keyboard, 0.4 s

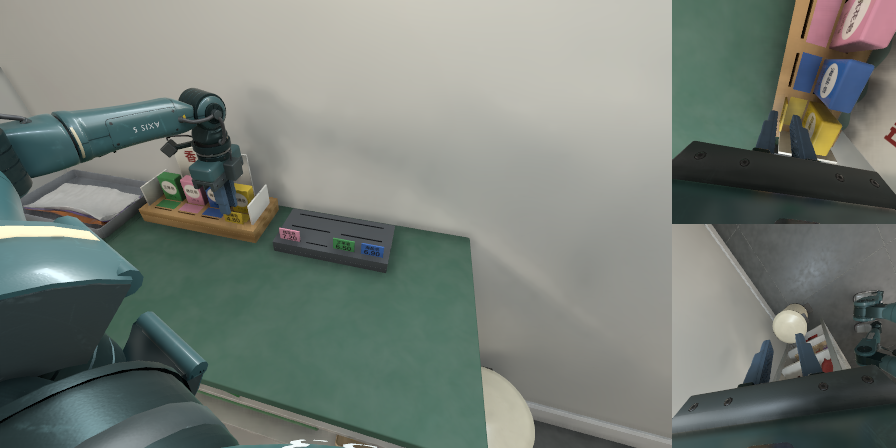R 457 301 98, 18 98 11, -60 20 -78, 32. L -236 400 541, -1 100 0, 26 0 97, 19. Base. Head 36 40. Camera 486, 0 64 77, 100 0 0

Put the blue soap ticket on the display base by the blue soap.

L> d5 r18 s6
